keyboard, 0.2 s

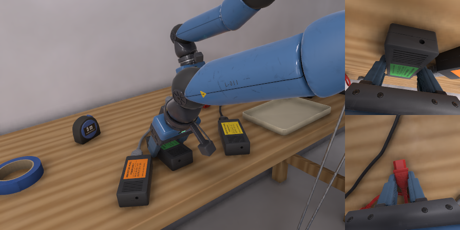R 61 344 858, 19 93 -33, -86 0 -52, 26. L -48 341 570, -31 81 50, -85 0 -52, 62. Base. Camera 363, -4 42 91, 100 9 0

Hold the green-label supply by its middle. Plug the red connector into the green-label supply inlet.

R> r2 x26 L> x10
